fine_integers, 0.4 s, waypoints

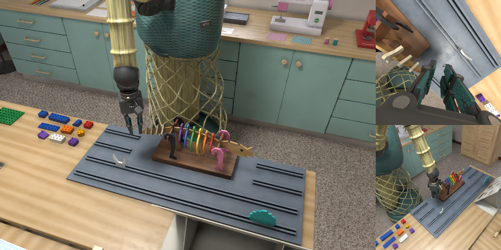R 526 -479 157, 1 1 -100, -24 -97 -1, 21. Base. Camera 1408 -691 935, -68 33 -66, 45 89 -1
52631,-47857,15657,-31128,3763,-79,2079,0,0,0

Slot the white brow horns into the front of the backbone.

54291,-51904,14335,-31239,-3276,-255,2200,0,4,-1
